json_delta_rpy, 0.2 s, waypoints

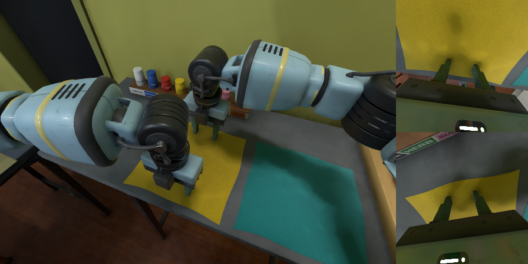R 569 -43 13, 0 0 -100, -45 -89 0, 50. L 406 37 14, 0 0 -100, -44 -90 0, 50. Base. Head -3 49. Camera 220 -4 415, 66 -3 -75, -5 -100 0

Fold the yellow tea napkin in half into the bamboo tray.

{"right": {"position": {"x": 0.0, "y": -0.1, "z": -3.9}, "rotation": {"roll": 0.0, "pitch": 0.1, "yaw": 0.0}}, "left": {"position": {"x": 0.9, "y": -0.1, "z": -3.4}}}
